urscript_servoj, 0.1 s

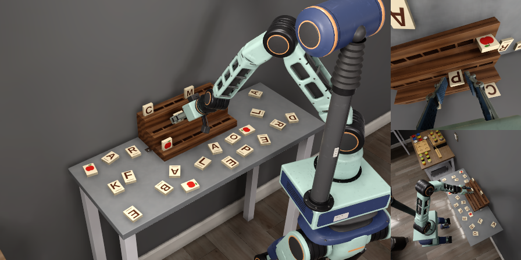R joints -56 33 -11 119 54 -20 153, 516 364 111, 70 21 -69, -30 95 -1, 53. Torso joints 382. Base. Camera -923 831 1245, 74 -27 -62, -34 -94 0
servoj([-0.9691, 0.5743, -0.1919, 2.0703, 0.9399, -0.3575, 2.6625])
rq_move(157)
set_torso([0.382])
set_base([0.000, 0.000, 0.0000])

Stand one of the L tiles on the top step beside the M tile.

servoj([-0.9820, 0.5479, -0.2009, 2.0897, 0.9597, -0.3501, 2.6459])
